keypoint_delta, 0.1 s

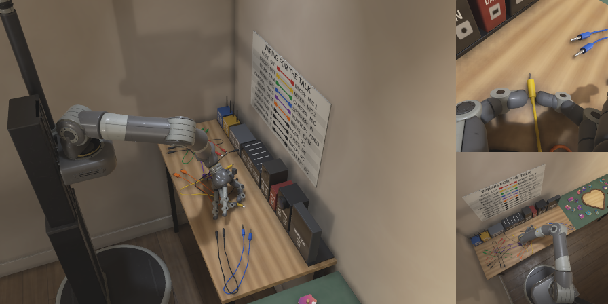R 33 1373 1285, 53 68 -51, -60 -13 -79, 11, tips 0 -19 157, 30 122 160, 0 16 160, -30 125 157. Base. Camera 1382, -1 64 77, 100 1 0

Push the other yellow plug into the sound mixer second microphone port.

R500501500495499493505501507t500505500i500503497m500496500r500499501 B500500500
